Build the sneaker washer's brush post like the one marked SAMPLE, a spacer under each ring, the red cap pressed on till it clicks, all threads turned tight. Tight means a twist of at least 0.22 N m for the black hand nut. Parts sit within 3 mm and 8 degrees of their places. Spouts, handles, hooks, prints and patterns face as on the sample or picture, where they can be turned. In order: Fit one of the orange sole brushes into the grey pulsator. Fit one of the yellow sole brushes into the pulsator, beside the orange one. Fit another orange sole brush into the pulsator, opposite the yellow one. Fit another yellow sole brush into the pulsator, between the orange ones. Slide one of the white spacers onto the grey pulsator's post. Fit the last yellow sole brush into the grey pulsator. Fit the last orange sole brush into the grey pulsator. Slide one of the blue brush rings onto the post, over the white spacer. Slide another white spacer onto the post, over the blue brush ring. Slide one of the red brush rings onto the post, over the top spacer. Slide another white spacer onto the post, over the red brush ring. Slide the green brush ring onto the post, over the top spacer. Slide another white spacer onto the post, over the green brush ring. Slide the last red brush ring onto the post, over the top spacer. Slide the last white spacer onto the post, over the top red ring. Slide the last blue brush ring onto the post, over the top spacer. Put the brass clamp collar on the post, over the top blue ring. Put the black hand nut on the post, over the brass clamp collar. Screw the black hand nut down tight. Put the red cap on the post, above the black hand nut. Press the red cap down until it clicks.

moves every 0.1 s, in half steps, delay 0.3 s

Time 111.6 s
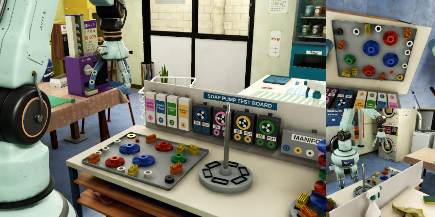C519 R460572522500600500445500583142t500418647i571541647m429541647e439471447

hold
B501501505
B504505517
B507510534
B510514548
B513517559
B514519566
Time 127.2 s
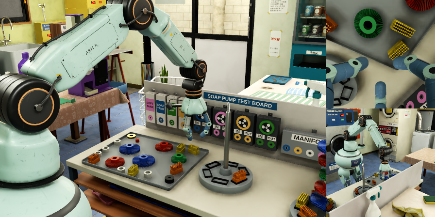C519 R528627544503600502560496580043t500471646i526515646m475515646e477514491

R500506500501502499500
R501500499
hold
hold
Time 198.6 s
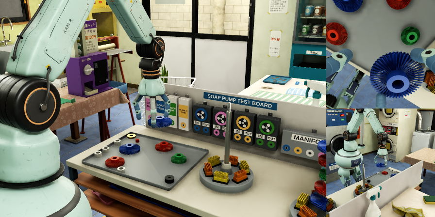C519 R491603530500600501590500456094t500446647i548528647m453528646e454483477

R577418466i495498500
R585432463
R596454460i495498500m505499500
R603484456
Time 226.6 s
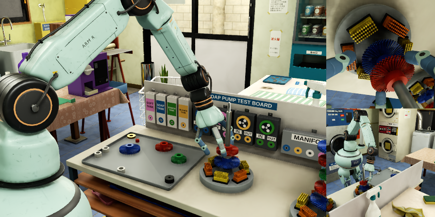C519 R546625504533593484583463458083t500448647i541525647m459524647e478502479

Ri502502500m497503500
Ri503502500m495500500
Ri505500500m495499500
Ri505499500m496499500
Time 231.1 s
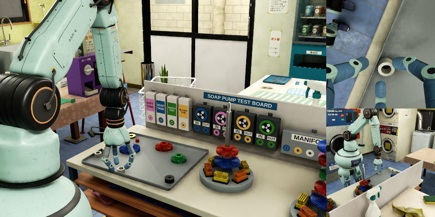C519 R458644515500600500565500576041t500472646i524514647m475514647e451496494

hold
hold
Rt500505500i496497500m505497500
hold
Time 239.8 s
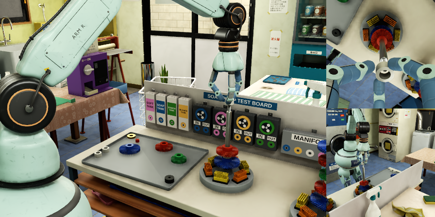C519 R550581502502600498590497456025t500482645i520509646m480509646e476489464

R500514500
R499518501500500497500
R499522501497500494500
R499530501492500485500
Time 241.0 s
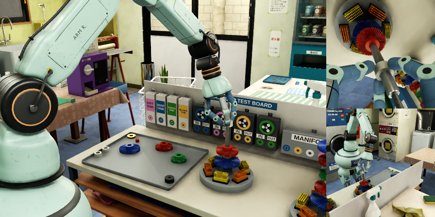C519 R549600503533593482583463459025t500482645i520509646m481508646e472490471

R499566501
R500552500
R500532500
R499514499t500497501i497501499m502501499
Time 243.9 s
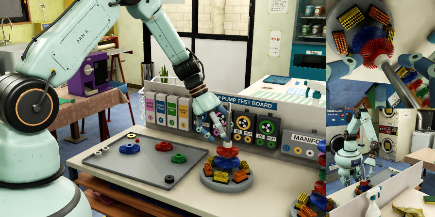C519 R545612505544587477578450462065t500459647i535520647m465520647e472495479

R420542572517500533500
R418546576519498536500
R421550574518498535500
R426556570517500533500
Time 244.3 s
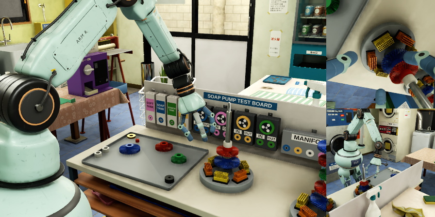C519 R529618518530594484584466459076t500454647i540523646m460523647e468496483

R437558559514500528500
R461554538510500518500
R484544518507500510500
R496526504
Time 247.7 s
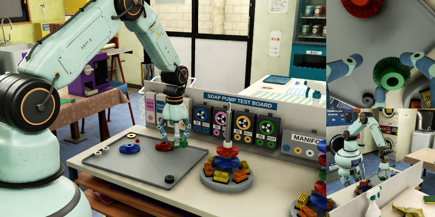C519 R510628536500600500590500457063t500462647i535520648m465520647e470506490

R550400457i494499499
R552402456m506499499
R555404453m506499499
R558410451i494498498m507499499
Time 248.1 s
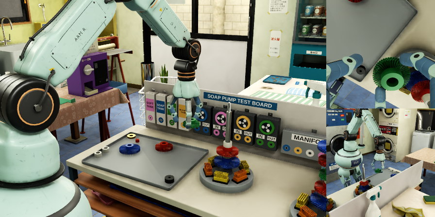C519 R520605527500600500590500457063t500462647i535520647m465520647e468493479

R562416449i493498498m507499498
R565430447500502500500
R562450447m508499498
R552476456
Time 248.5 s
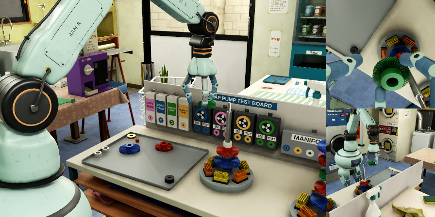C519 R533584516500600500590500456063t500462647i534519647m465520647e468486469

R536498471i492499498m508498499
R519504485m509498499
hold
R500500500
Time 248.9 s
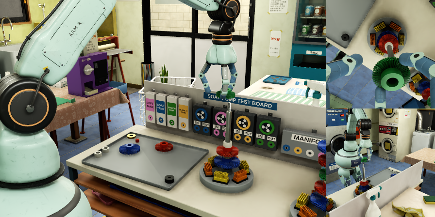C519 R545575505500600501590500456062t500462647i534519647m465520646e472486464

Ri491499499
R500502500m510498499
R501514499m510498498
R501528499i490498498
R501538499
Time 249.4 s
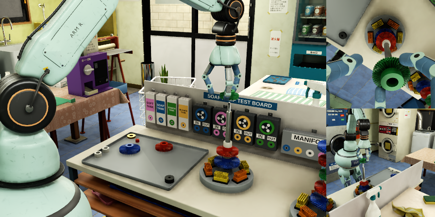C519 R547576504500600500590500456062t500462647i534519646m466519647e474487463

R500542500i489498498m510499498
R500534500
R500524500i488498498
R500516500
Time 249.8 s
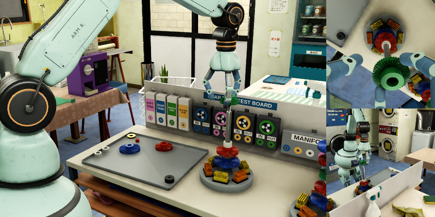C519 R547581504500600500590500456062t500462647i535519647m466519647e475488464

R500516500m511499498
R499522501497500497500i488498498
R499530501495500491500i488498498
R497534500491500484500i487498498
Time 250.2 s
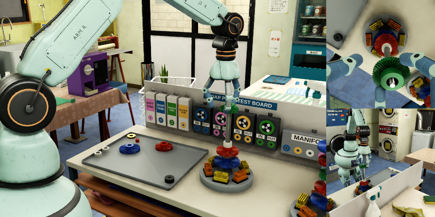C519 R547587504500600500590500456062t500462647i534519647m466519647e476490465

R497538500489500475500m512499497
R496540501486500470500
R496540501486500470500i487498497
R496540501485500471500m513499497
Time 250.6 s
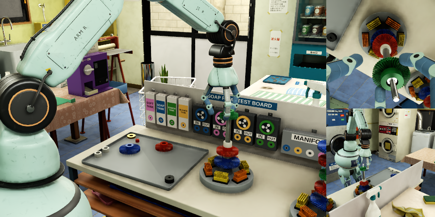C519 R547593504506600496589493456062t500462647i534519647m466519647e476490467

R496542501485498471500
R499552501491498481500i486498497
R499560501
R500552500
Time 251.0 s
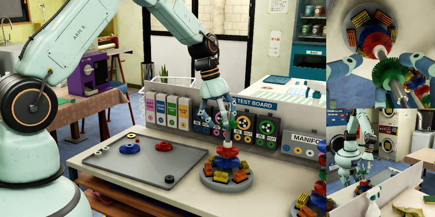C519 R547602504528595486585468458062t500462647i534519647m466519646e472490472

R500532500t500494500i491501497m508501498
R499514499t500489500i497505498m503505499
R499504499i499506499m501505499
R500500500i500505499m500505499
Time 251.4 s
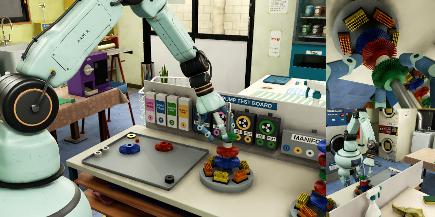C519 R547614504536592482582460460062t500462647i534519647m466520646e474496476

Ri501504500m499504500
Ri502503500m498503500
Ri503502500m496500501
Ri505499501m494499501
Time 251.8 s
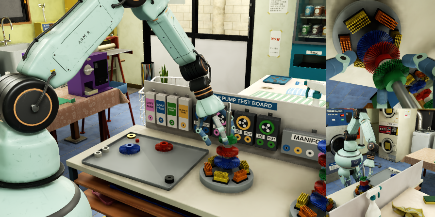C519 R546615504536592482582460460073t500452647i535524646m464524646e475496477

Ri505498501m495498501
Ri504498501m497499500
hold
R499500501
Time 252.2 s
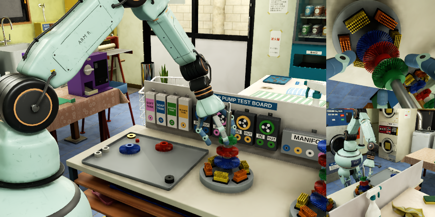C519 R546615504536592482582460460078t500451647i537526646m462526646e475496477

hold
R497500500
R497500500
hold
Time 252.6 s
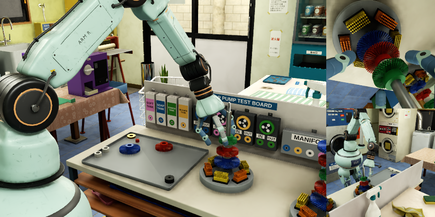C519 R546615504536592482582460460081t500451647i542524647m458524647e475496477

hold
R499480501
R494462503t500506500i495497500m505497500
R480460507t500512500i490494500m510494500
R464470517t500512500i490494500m510494500
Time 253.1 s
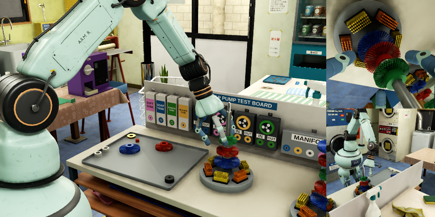C519 R546615504536592482582460460081t500451647i542524647m458525647e475496477

R436486528501502501500t500512500i489494500m510494500
R410504538504506504500t500502500i496498500m504498500
R396516543507508507500t500505498i494496498m506496498
R387520545508510509500t500505500i495497500m504498500
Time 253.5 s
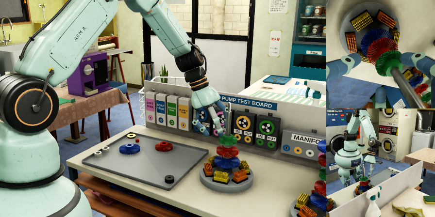C519 R541608506536592482582460460063t500461647i534520647m466520647e470491475

R389522544508512509500t500505500m504498500
R389524544509514510500m503499501
R391526544511514512500t500504499i494496498m506496499
R389526544511514512500t500501500i500500499m501499500
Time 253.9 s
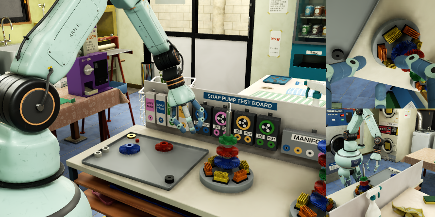C519 R519610516531594485582465454047t500469646i527515646m473516646e461488479

R389528544509514513500i501501500
R390528545509516513500t500498501
R390528545509516513500
R391528544509514513500
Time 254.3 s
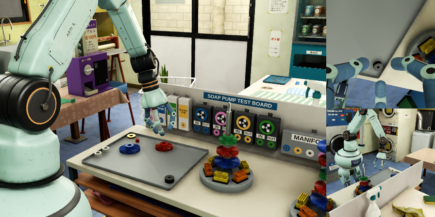C519 R495616526523597489578475443037t500473646i522513646m477513646e453488484

R390528542509514513500
R390528545509514513500
R390528545508514512500
R391528544505512512500
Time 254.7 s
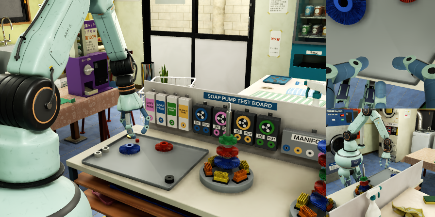C519 R470622536514599493573485433041t500471647i525514646m476514646e445490490

R400534542505510512500
R412540536505508509500
R445540523504504504500
R477536510503502503500
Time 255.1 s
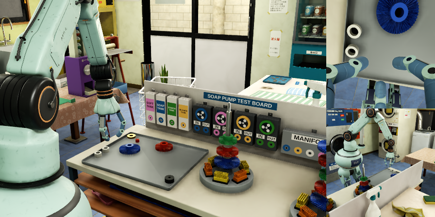C519 R445628546505600497567495426041t500471647i525514646m476514646e436494497

R494522503
hold
R501502501501500501500
hold
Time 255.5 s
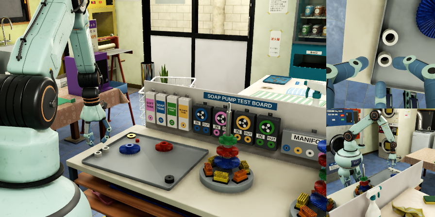C519 R432636552501600499563499423041t500471647i525514646m476514646e431501503

hold
R501516499
R500532500
R500536500
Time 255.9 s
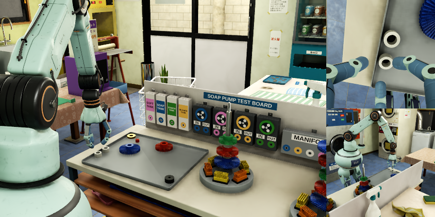C519 R432638552500600500563500423041t500471647i525514646m476514646e431502504

R500532500
R500524500
R500518500
R500508500
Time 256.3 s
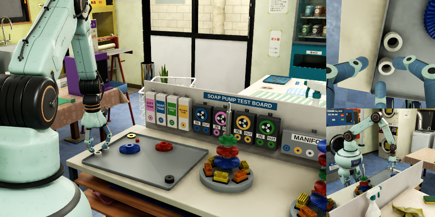C519 R432643552500600500563500423041t500471647i525514646m476514646e431505506

hold
hold
hold
Rt500506499i496498500m504498500
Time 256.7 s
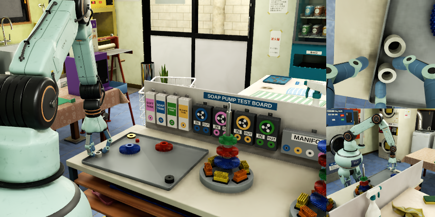C519 R432647552500600500563500423041t500471647i525514646m476514646e431508508

hold
Rt500505500i496498500m504498500
Rt500504500i496498500m504498500
Rt500501500i498499500m501499500
Rt500502499i496498498m504498498
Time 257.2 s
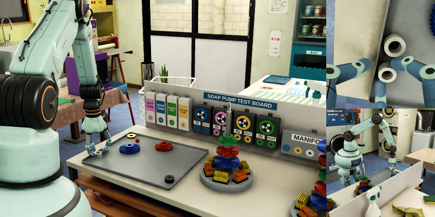C519 R432647552500600500563500423035t500475646i522513646m478513646e431508508

Rt500502499i495497498m505497498
Rt500503499i494497498m506497498
hold
hold
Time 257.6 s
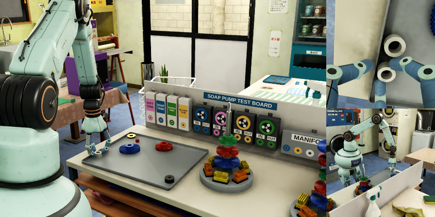C519 R432647552500600500563500423029t500479646i520511646m480511646e431508508

hold
Rt500501500
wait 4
R500492500
R500476500
R503454500
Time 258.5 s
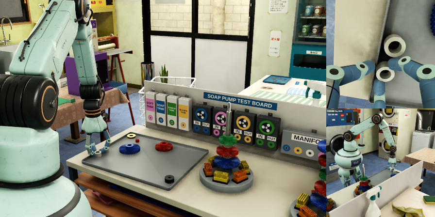C519 R432647552500600500563500423026t500482645i520509646m480509646e431508508

R506432497
R526422487500498500500
R559422476500494500500
R584428468499492501500
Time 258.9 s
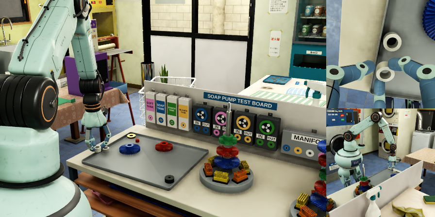C519 R432640552500600500563500423026t500482645i520509646m480509646e431504506

R597436461499490501500
R600444458499490499500
R604444457499488499500
R603446459497488500500
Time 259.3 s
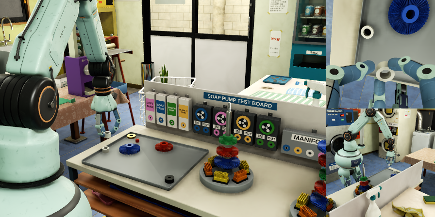C519 R446623546499600501567501426026t500482645i520509646m480509646e437492495

R604444460499488499500
R601446460500488500500
R603446459500488500500
R603444459499486499500
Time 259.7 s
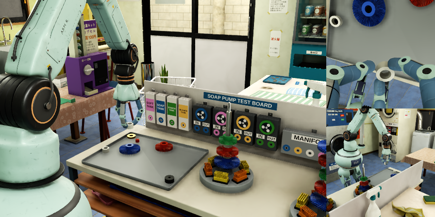C519 R469610536500600500573500432026t500482645i520509646m480509646e445484483

R601444460499486499500
R604444460499486499500
R606448459499488499500
R606448459500488500500
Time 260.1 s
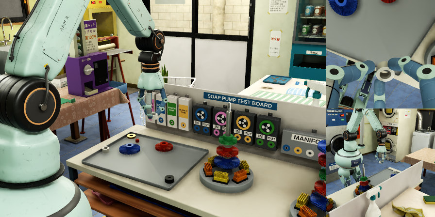C519 R492598527500600500580501440026t500482645i520509646m480509646e452480473

R603450459500488500500
R606452459499490499500
R608454459499490499500
R603462459499492499500
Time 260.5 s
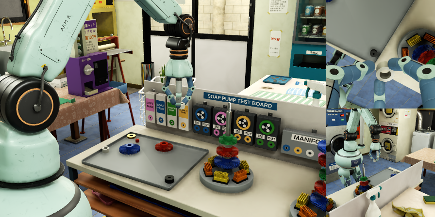C519 R515586517499600501585501448026t500482645i520509646m480509646e458479467

R595470463499494499500
R580480469500494500500
R556492479
R532498488
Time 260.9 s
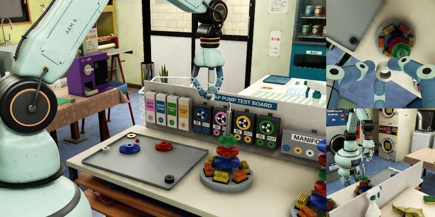C519 R538577508499600500589500454026t500482645i520509646m480509646e467483464

R512500495500500497500
hold
R499500501
hold
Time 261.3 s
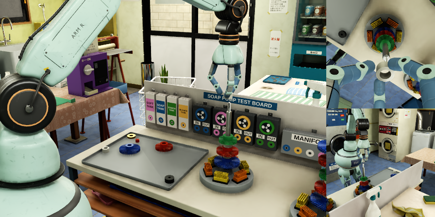C519 R549575503499600500590501456026t500482645i520509646m480509646e475488463

hold
hold
R503512497497500497500
R506528495495500494500
R503540497
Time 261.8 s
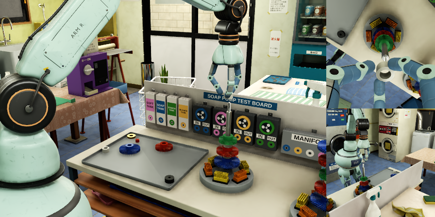C519 R549575503500600500590500456026t500482645i520509646m480509646e475487463

R500542500499500499500
R500534500
R500524500
R500516500
